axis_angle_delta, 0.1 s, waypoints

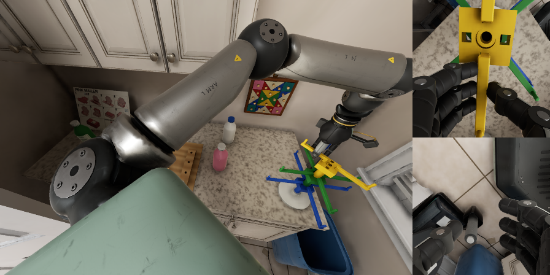R 61 -327 558, -1 0 -100, 0 100 0, 40, tips 0 -30 145, 23 28 146, 0 28 146, -23 28 146. L 632 -33 1236, 6 -9 -99, -98 16 -7, 6, tips 0 13 144, 23 -11 146, 0 -10 146, -23 -9 146. Base. Head 45 48. Camera 111 53 1663, 47 47 -74, 70 -71 0

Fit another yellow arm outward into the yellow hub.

right position: 0.0 0.1 0.1; rotation: -0.65 0.76 0.00 0.3; gripper: 4.0; thumb: 0.0 0.0 0.0; index: 0.0 0.0 0.0; middle: 0.0 0.0 0.0; ring: 0.0 0.0 0.0
left position: -0.1 0.0 -0.8; rotation: -0.39 -0.87 -0.30 0.1; gripper: 0.0; thumb: 0.0 -2.3 -1.2; index: 0.0 1.5 -0.7; middle: 0.0 1.4 -0.7; ring: 0.0 1.4 -0.6
base: 0.0 0.0 0.0
head: -0.1 0.0
